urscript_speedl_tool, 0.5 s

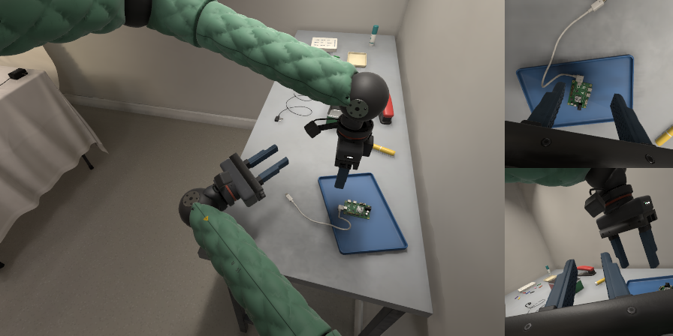R 37 442 455, 84 -25 48, 52 16 -84, 32. L 188 501 452, -1 100 1, 28 0 96, 60. Camera 1427, -3 72 69, 100 5 0

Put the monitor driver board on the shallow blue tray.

halt
